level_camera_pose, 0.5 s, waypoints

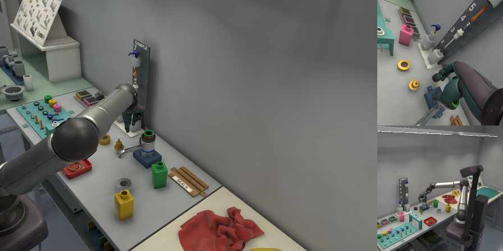R -149 702 1005, 0 100 1, 12 -1 99, 37, tips 15 21 124, 23 73 125, 6 73 126, -10 40 66, -22 39 60. Base. Camera 857, 7 55 83, 99 -13 0
R463676501500600501512499599037t500500500i500500500m500500500r500500500l500500500 B500500500

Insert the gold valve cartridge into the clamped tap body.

R452689503500600500496500600037m499500500l500500499
